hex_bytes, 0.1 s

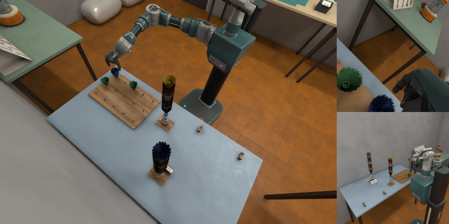R -314 791 786, 0 100 -1, -91 1 42, 43, tips 15 7 125, 15 87 125, 6 43 74, -10 40 66, -21 39 60. Base. Camera 898, 6 87 49, 100 -6 0

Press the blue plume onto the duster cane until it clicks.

7FA80E8098008008008C6800800800800800800800800800800800800800800800800800800
